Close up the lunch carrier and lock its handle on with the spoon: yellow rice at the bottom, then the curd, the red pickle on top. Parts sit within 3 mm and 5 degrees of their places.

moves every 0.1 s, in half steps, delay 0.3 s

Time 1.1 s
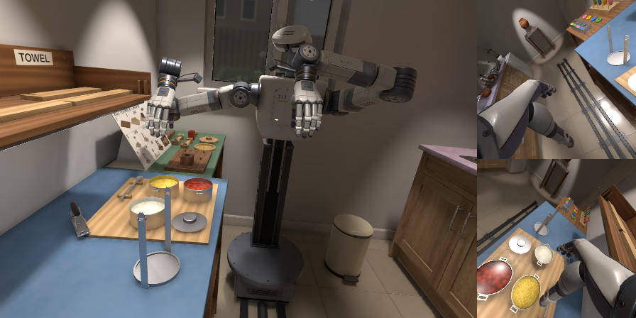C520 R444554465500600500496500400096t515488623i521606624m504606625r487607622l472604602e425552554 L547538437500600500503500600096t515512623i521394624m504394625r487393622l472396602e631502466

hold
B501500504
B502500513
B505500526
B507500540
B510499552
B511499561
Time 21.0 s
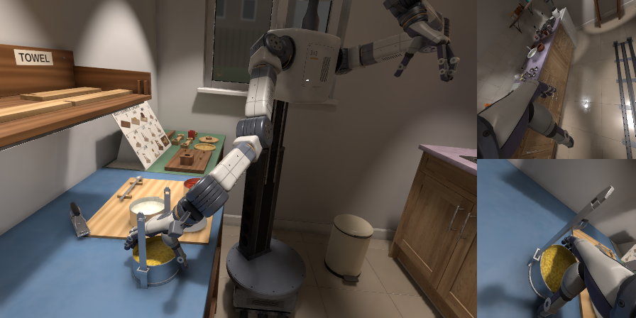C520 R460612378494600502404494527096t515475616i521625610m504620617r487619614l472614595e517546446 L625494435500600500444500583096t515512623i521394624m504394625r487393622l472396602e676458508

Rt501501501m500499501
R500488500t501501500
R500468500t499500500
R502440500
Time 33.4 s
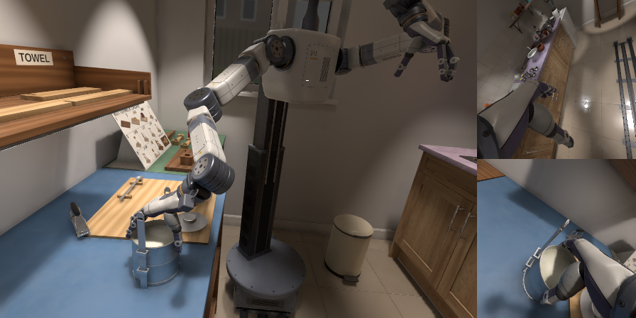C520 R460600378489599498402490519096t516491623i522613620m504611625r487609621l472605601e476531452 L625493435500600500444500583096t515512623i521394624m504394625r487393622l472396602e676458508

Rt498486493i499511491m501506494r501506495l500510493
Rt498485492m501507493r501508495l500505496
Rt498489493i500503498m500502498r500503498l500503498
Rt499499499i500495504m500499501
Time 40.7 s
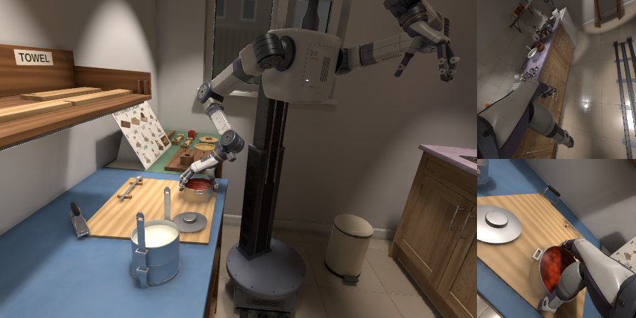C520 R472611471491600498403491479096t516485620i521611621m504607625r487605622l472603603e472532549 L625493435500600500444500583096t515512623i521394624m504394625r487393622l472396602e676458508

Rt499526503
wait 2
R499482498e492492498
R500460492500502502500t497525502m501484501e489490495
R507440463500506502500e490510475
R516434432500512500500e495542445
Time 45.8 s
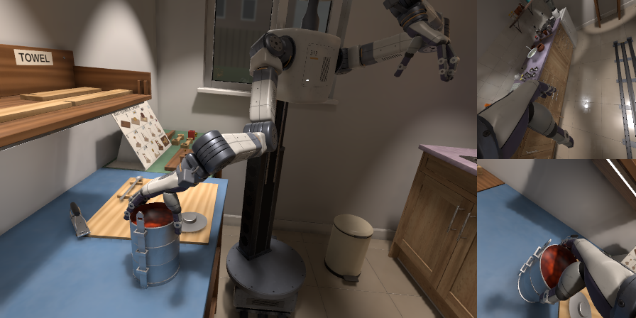C520 R460587378490599499402490518096t517492623i522614620m504611625r487609621l472603603e523551450 L625493435500600500444500583096t515512623i521394624m504394625r487393622l472396602e676458508

R500502500t497510502i497487505m502490502r502494502
Rt500501500i500500501m500500501r500500501
Rt500498500i500502499m500502499r500502499l500502498
R500502500t500497500i500502498m500503497r500503498l500504497
Rt499491497i499507493m500508493r501508494l500509493
Rt497485492i499510490m501507493r501509494l500509494
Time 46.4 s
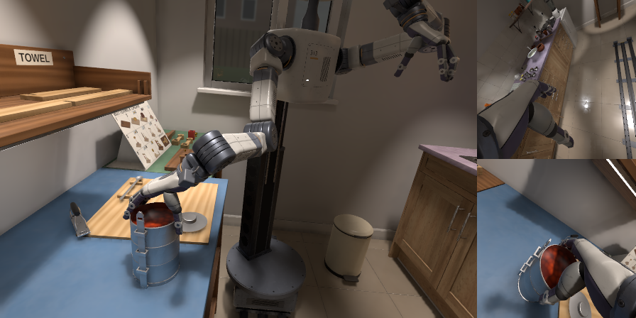C520 R460587378490599499402490518096t517490623i522618618m503613625r486611620l472603603e523551450 L625493435500600500444500583096t515512623i521394624m504394625r487393622l472396602e676458508

Rt497486491i499507493m501506494r501508494l500505496
Rt499495496i500499501m500498500r500500499l500502499
Rt501503501i500493506r500497502
Rt501505503i500490508m500496503
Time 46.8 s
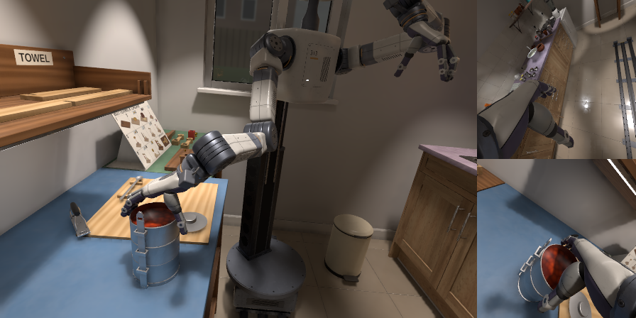C520 R460588378490599499402490518096t515477618i521625611m504620618r487619615l472613596e523551450 L625494435500600500444500583096t515512623i521394624m504394625r487393622l472396602e676458508

hold
hold
R500490500t500501500
R500472500i500498501
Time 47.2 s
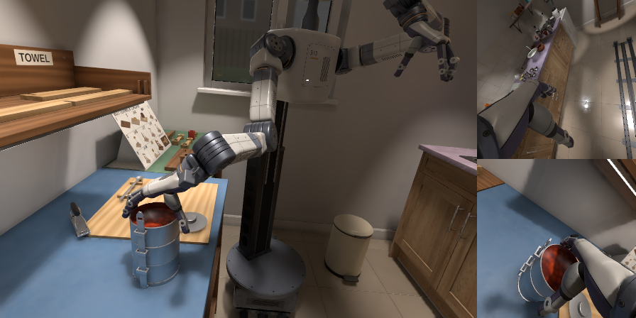C520 R460588378490599499402490518096t515476617i521618616m504617619r487617615l472614596e523551450 L625493435500600500444500583096t515512623i521394624m504394625r487393622l472396602e676458508

R500446500
R500420500
R500402502
R501392504
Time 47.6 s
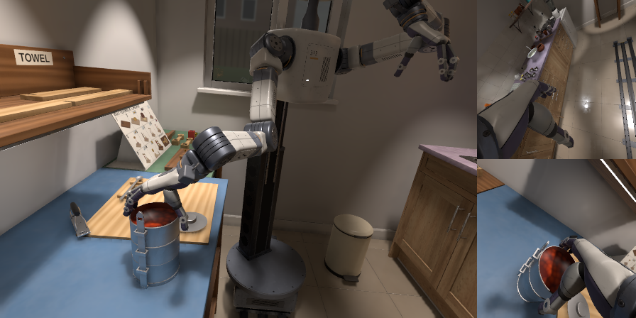C520 R460584378490599499402490518096t515478617i521616618m504617620r487617616l472613596e523550450 L625493435500600500444500583096t515512623i521394624m504394625r487393622l472396602e676458508

R505400522
R511418550500500498500
R518448580e538522524
R521478600501502496500e566528534
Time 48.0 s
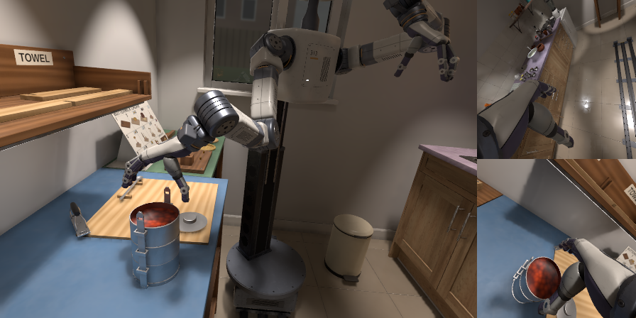C520 R460565378490599499402490518096t515478617i521615618m504617620r487617616l472613596e523547447 L625493435500600500444500583096t515512623i521394624m504394625r487393622l472396602e676458508

R525504609501502494500e574530545
R525518611e560534558
R521538602503502497500e543540570
R518562589503502497500e533540578
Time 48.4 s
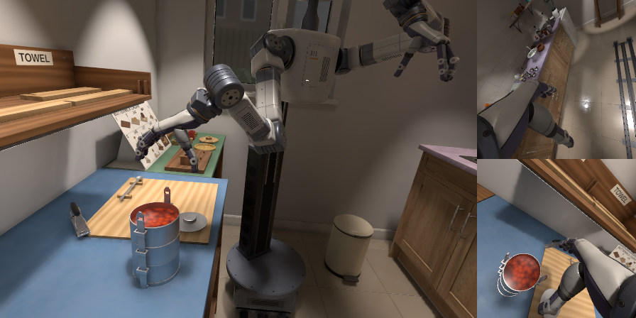C520 R463556394492600498402492519096t515478617i521615618m504617620r487617616l472613596e530550450 L625493435500600500444500583096t515512623i521394624m504394625r487393622l472396602e676458508

R514584569501502494500e525538582
R512598552501500494500e508538586
R510604544e481540594
R509606539501500496500e460540604
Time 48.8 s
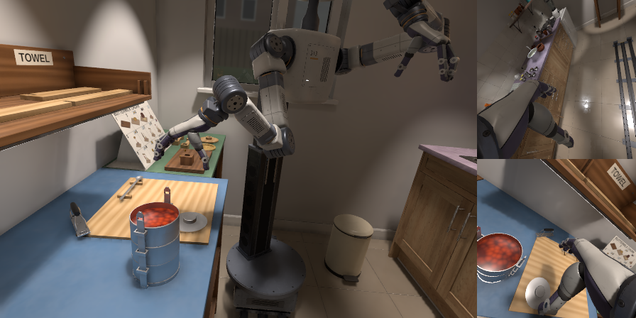C520 R468564413495600499402495519096t515478617i521615618m504617620r487617616l472613596e540558463 L625493435500600500444500583096t515512623i521394624m504394625r487393622l472396602e676458508

R509602539501502496500e446534604
R508596537501502496500e440524596
R507582532501500496500e443514583
R505560522e452508560
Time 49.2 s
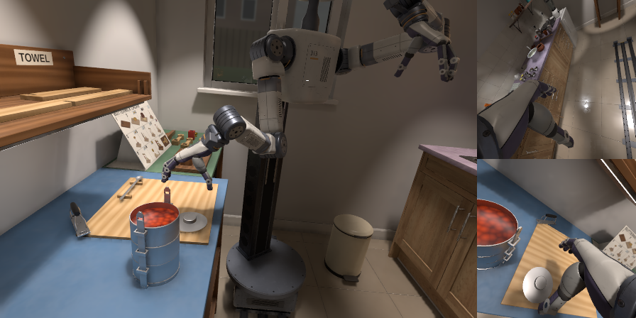C520 R470585422497600499402498519096t515478617i521615618m504617620r487617616l472613596e538565482 L625494435500600500444500583096t515512623i521394624m504394625r487393622l472396602e676458508

R503534511e469502534
R503514505e484502515
hold
R500500500
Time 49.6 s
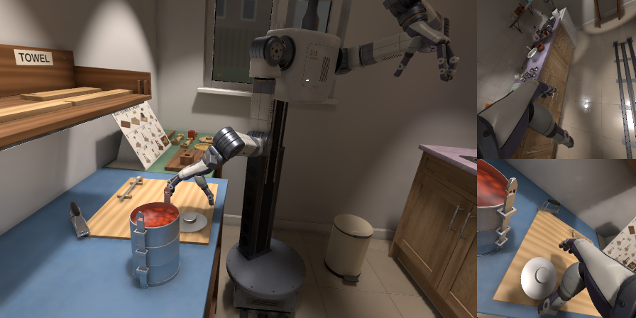C520 R471599428499600500402499520096t515478617i521615618m504617620r487617616l472613596e527569498 L625493435500600500444500583096t515512623i521394624m504394625r487393622l472396602e676458508

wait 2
Rt500501501i501499501m500499500r500498501
Rt500504503i501496503m501497502r500478504l500492505
Rt500507505i502493505m502493504r501440491l503462511
Rt500510505i502492505m502491505r502429462l506433492
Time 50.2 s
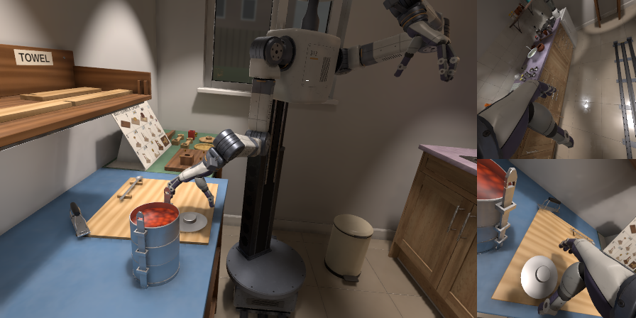C520 R471600428499600500402499520096t515478617i521615618m504617620r487617616l472613596e525569500 L625493435500600500444500583096t515512623i521394624m504394625r487393622l472396602e676458508

Rt500507503r502451451l506437463
Rr501482461l503466456
Rl502492473
Rr501500495l500500490
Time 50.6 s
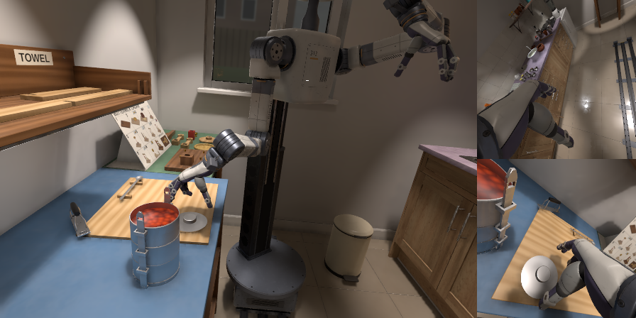C520 R471600428499600500402499520096t515486622i523608623m506609624r489547594l477558600e525569500 L625493435500600500444500583096t515512623i521394624m504394625r487393622l472396602e676458508

Rt500506501i500495501m500495500r501500497l501500496
R500514500t500510501i500492501m500494500
R500530500500502498500i500493501m500494500r500500499
R500544500t500506500i500494500m500494500e492500508
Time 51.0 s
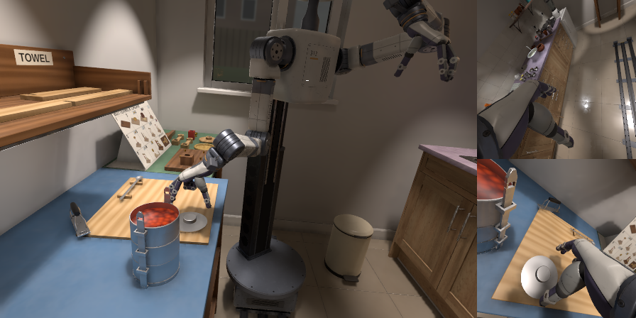C520 R471600428499600500402499520096t515488623i524606624m506607625r490540568l478539562e525569500 L625493435500600500444500583096t515512623i521394624m504394625r487393622l472396602e676458508

R500550498t500506500i500495500m500494500e476500515
R500548500t500507500i500495500m500494500e478500515
R500542500t500507500i500495500m500494500e489500510
R500526500t500507500i500495500m500494500
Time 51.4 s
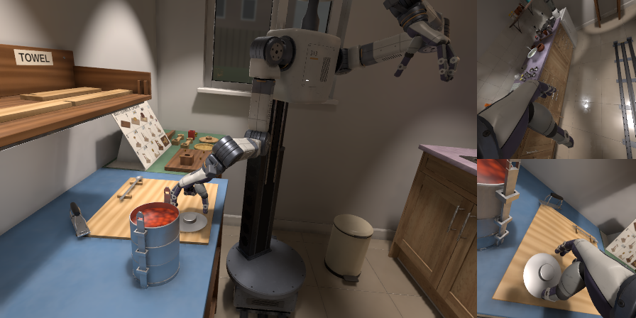C520 R471607428500600500402500521084t515499624i523596625m506598625r490540566l479539560e525569500 L625493435500600500444500583096t515512623i521394624m504394625r487393622l472396602e676458508

R502512500t500506500i500495500m500495500
Rt500506500i500495500m500495500
Rt500505500i500495500m500495500
Rt500505500i500495500m500495500
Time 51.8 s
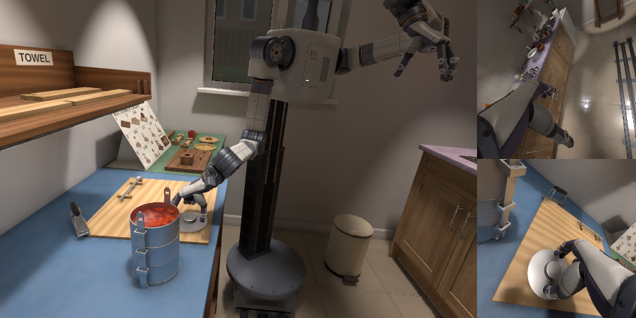C520 R471614428500600500402500521068t515507624i523590625m506591625r490540566l479539560e522569502 L625493435500600500444500583096t515512623i521394624m504394625r487393622l472396602e676458508

Rt500504500i500495500m500495500
Rt500504500i500495500m500495500
Rt500503500i500495500m500495500
Rt500503500i500495500m500495500
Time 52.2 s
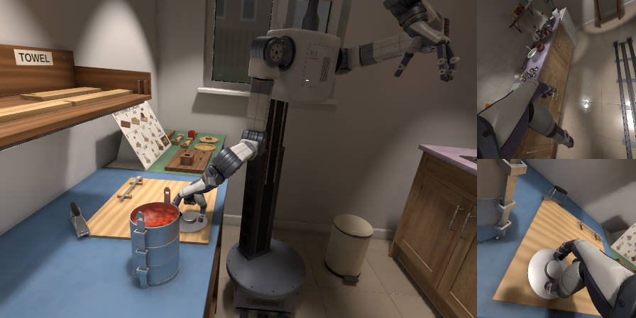C520 R471614428500600500402500521056t515513624i523584625m506585625r490540566l479539560e522569502 L625493435500600500444500583096t515512623i521394624m504394625r487393622l472396602e676458508

Rt500503500i500495500m500496500
Rt500503500i500495500m500496500
Rt500503500i500495500m500496500
Rt500503500i500495500m500496500
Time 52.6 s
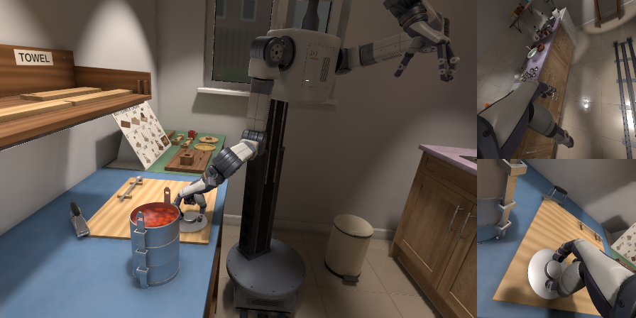C520 R471614428500600500402500521046t515517624i523577625m506579625r490540566l479539560e522569502 L625493435500600500444500583096t515512623i521394624m504394625r487393622l472396602e676458508

Rt500498500i500495500m500496500
Ri500495500m500496500
Ri500501500m500496500
Ri500502500m500496500
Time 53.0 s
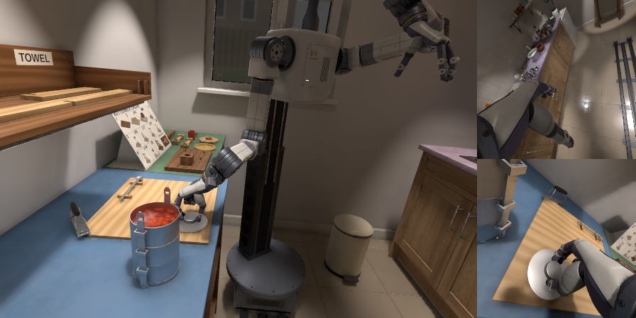C520 R471614428500600500402500521039t515520624i523572625m506574625r490540566l479539560e522569502 L625493435500600500444500583096t515512623i521394624m504394625r487393622l472396602e676458508

Rm500496500
Rt500501500i500499500m500501500
Rt501509499i500495499m500498499r500500499l500500499
Rt501517497i499491498m500495498r500500497l500500497
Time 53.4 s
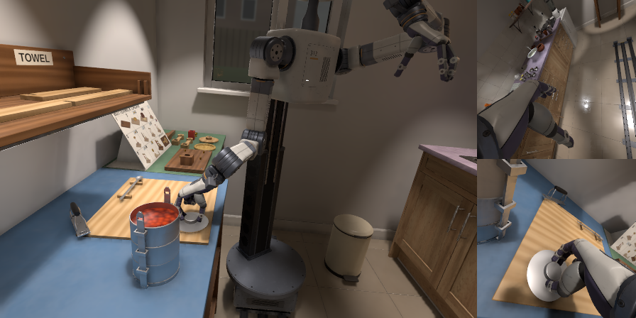C520 R471614428500600500402500521039t515517624i524572626m506569625r490540566l479539560e522569502 L625493435500600500444500583096t515512623i521394624m504394625r487393622l472396602e676458508

R500492500t501511499i500495499m500495499l501500497
R498474500t500511498i499495499m500494498r500500497
R499448498t500513498i499493499m500493498r500500497l501501497
R498416493t501514497m500492497
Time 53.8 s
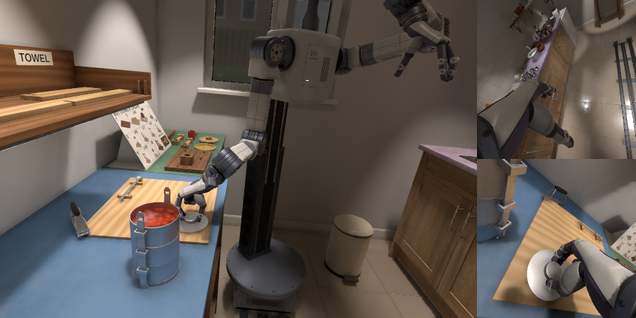C520 R471614428500600500402500521035t515520624i524570625m506569625r490540564l479539558e522569502 L625493435500600500444500583096t515512623i521394624m504394625r487393622l472396602e676458508

R497396487t501517496i499492498m500491497r500500497l500500498
R494384482t501519496i499491498m500491497r500500497l500500498e475496457
R493382480t501521495i499490497m500490496l500500498e467492449
R493382478r500501498l500501498e466488438
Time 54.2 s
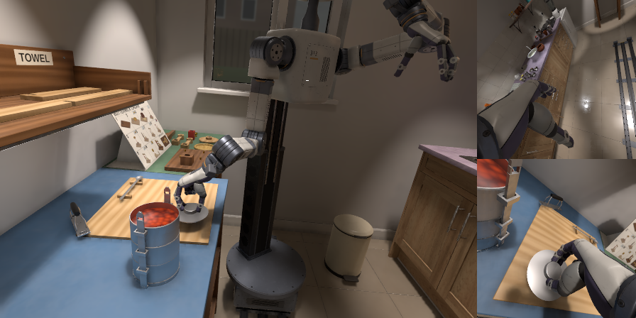C520 R471602427500600500402500520034t515520624i523569625m506569625r490540561l479540555e522569501 L625493435500600500444500583096t515512623i521394624m504394625r487393622l472396602e676458508

R493382471r500501498l500501498e482486422
R491388463e516480399
R484406447e543470381
R478438421t502521495r499501499l500501499e553456373
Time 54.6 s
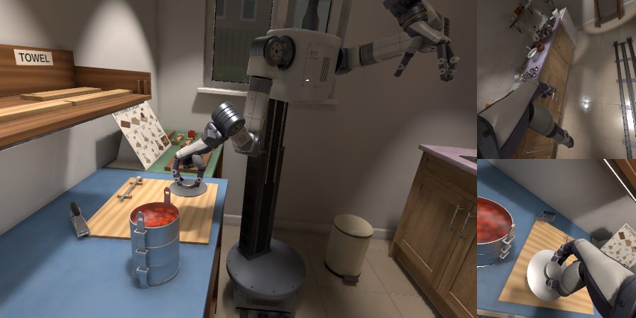C520 R470579423500600500402500521034t515520624i524569625m506569624r491540558l479540553e517568491 L625493435500600500444500583096t515512623i521394624m504394625r487393622l472396602e676458508

R472472396e550446378
R466490385e547436384
R468500385r500502499e531432396
R470502388498498501500e504436417
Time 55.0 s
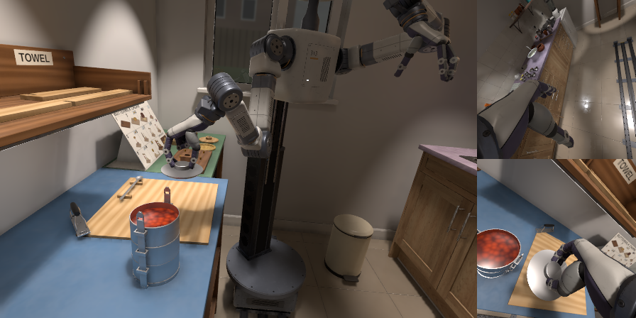C520 R466562411501600500402501521034t515520624i524569625m506569624r490541556l478541551e522562469 L626493435500600500444500583096t515512623i521394624m504394625r487393622l472396602e676458508

R473502401
R479502427
R487502454
R495502476
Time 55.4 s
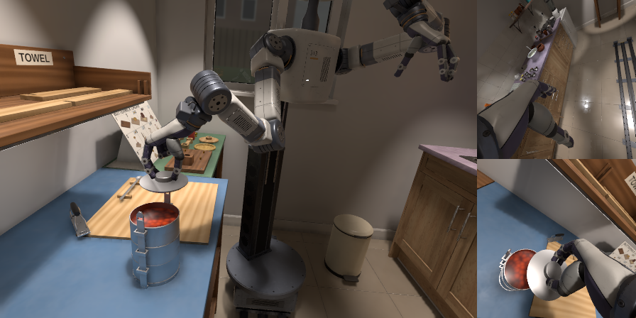C520 R460562388501600501402501520034t515520624i524569625m506569624r490543556l478542551e528549448 L625493435500600500444500583096t515512623i521394624m504394625r487393622l472396602e676458508

hold
hold
hold
R502516500
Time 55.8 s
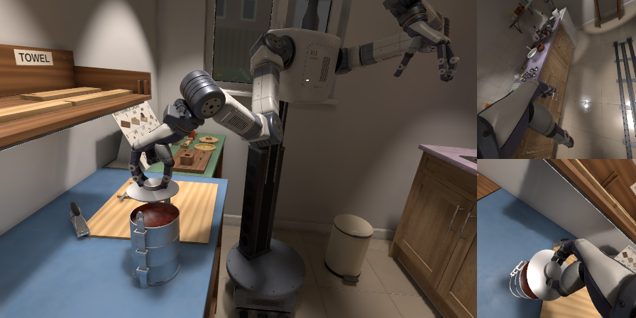C520 R458562380500600500402500520034t515520624i524569625m506569624r490543556l478542551e524543442 L625493435500600500444500583096t515512623i521394624m504394625r487393622l472396602e676458508

R504532501498500500500
R504548501
R501554502
R500552502
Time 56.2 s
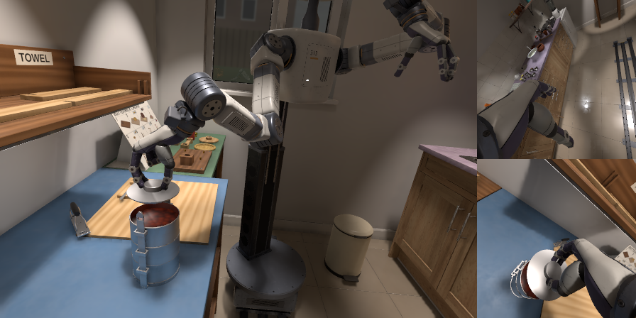C520 R458564380500600499402500520034t515520624i524569625m506569624r490543556l478542551e524543442 L625493435500600500444500583096t515512623i521394624m504394625r487393622l472396602e676458508

R500544500
R500532500
R500524500
R500514500
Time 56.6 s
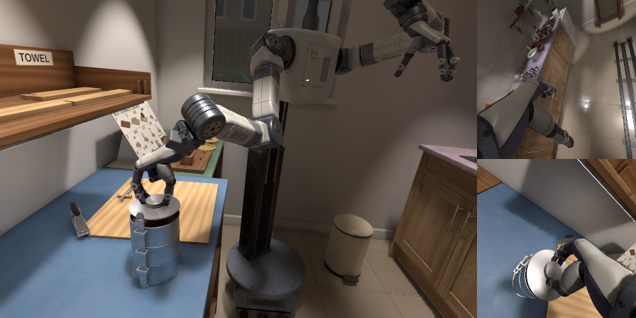C520 R458574380500600499402501520034t515520624i524569625m506569624r490543556l478542551e525546445 L625493435500600500444500583096t515512623i521394624m504394625r487393622l472396602e676458508

hold
hold
hold
Rt501516497i499493499m500493498
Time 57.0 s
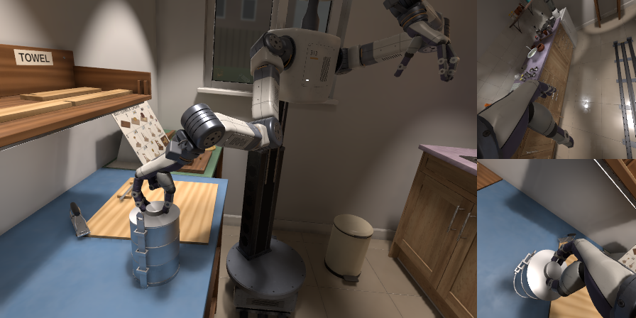C520 R458578380500600499402501520034t515520624i524569625m506569624r490543556l478542551e525547446 L625493435500600500444500583096t515512623i521394624m504394625r487393622l472396602e676458508

Rt500505499i500498499m500498499
Rt500499500i500501500m500501500
Rt500497500i500503500m500503500
Rt500495500i500505500m500505500
Rt500492500i500511500m500511500r500498504l500499504
Rt500495500i500512500m500511500l500499503
Rt500498500i500510500m500510501r500498507l501498506
Rt500501500i500502500m500506501r500500504l500500503
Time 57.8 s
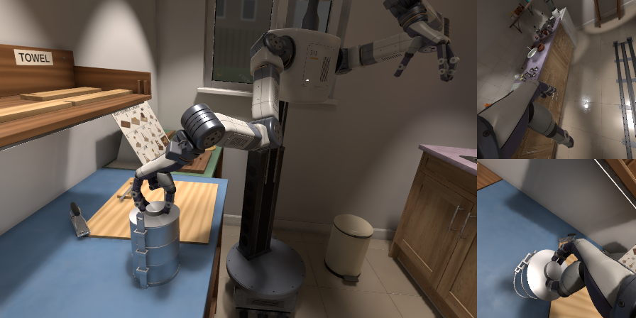C520 R458578380500600499402501520040t515517624i524572625m506572624r490543556l478542551e525547446 L625493435500600500444500583096t515512623i521394624m504394625r487393622l472396602e676458508

Ri500498500r500500502l500500503
R500496500r500500502l500500502
R500482500m500500501
R498460500m500497500r500500502
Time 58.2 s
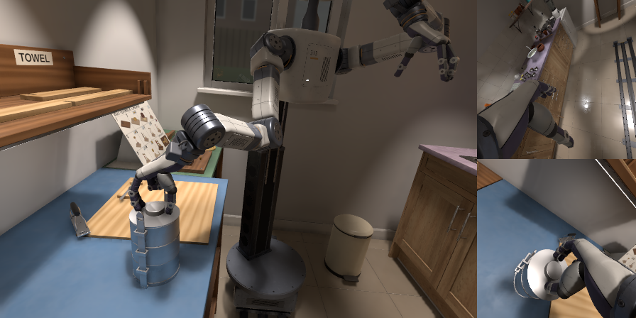C520 R458578380500600499402501520056t515513624i524584625m506583625r490541562l478540556e525547446 L625493435500600500444500583096t515512623i521394624m504394625r487393622l472396602e676458508

R498430501m500496500r500500502l501500501
R493414502
R470432515498492501500m500498500
R444472528497482505500r500499501l500499501
